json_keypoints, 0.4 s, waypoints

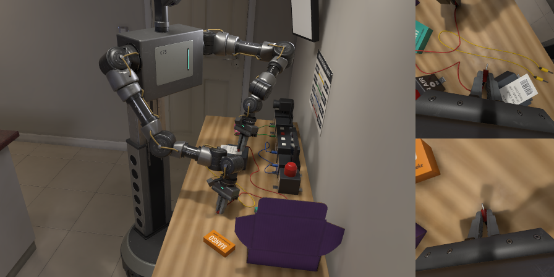R 552 -127 15, -1 -28 -96, -100 5 0, 11. L 431 137 154, 2 -33 -94, -98 17 -8, 11. Base. Camera 1285 -963 962, -61 63 -48, 71 71 2
{"right": {"points": [553.4, -93.5, 129.9, 567.3, -127.3, 14.5, 536.6, -125.8, 14.5]}, "left": {"points": [428.0, 176.5, 267.7, 415.5, 139.5, 153.2, 445.6, 134.1, 155.7]}, "base": [0.0, 0.0, 0.000]}

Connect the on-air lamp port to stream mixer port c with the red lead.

{"right": {"points": [551.0, -115.8, 210.6, 576.7, -151.4, 98.4, 556.7, -153.6, 96.4]}, "left": {"points": [415.2, 145.9, 286.7, 445.9, 83.6, 188.4, 464.6, 85.4, 195.1]}}
